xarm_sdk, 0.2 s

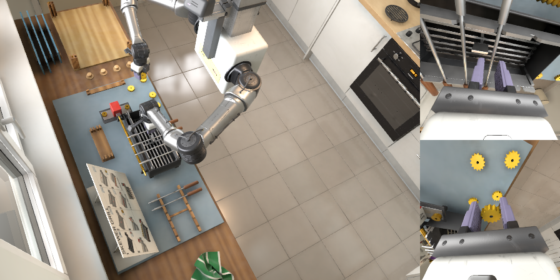R 342 -232 991, 0 0 -100, -87 -50 0, 38. L 427 92 990, 0 0 -100, 0 -100 0, 24. Base. Camera 757 857 2454, -34 -35 -87, -87 46 16
right.set_servo_cartesian([342.0, -231.7, 991.2, 179.9, 0.2, -60.0])
right.set_gripper_position(345)
left.set_servo_cartesian([427.4, 91.6, 990.0, -179.9, 0.3, 0.0])
left.set_gripper_position(215)
base.move(0.0, 0.0, 0.0)

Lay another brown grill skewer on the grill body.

right.set_servo_cartesian([342.0, -231.5, 991.3, 179.9, 0.2, -60.0])
right.set_gripper_position(254)
left.set_servo_cartesian([427.9, 108.6, 1022.0, -179.9, 0.2, 0.0])
left.set_gripper_position(243)
base.move(0.0, -0.1, 0.0)
